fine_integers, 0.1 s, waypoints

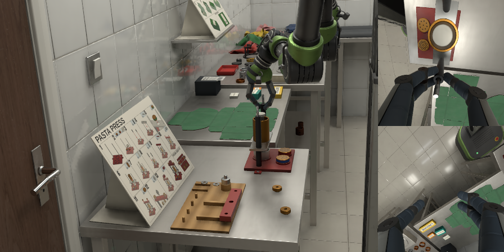R 62 -678 1110, 0 0 -100, 51 86 0, 64, tips 0 -41 145, 12 40 147, -12 40 147. L 290 -270 968, -5 -4 -100, 100 0 -5, 9, tips 0 12 145, 12 -13 146, -12 -14 146. Base. Camera 37 1556 1522, 26 -91 -32, -96 -26 -7
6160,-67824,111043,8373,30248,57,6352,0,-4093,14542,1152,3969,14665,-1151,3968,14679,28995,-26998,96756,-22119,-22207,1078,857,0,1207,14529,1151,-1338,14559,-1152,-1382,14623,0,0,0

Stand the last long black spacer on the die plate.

6160,-67784,111053,8343,30278,101,6434,0,-4103,14551,1152,4029,14665,-1151,4022,14680,28993,-27031,96806,-22145,-22221,980,1430,0,1562,14538,1152,-1708,14570,-1151,-1754,14655,-41,-10,2
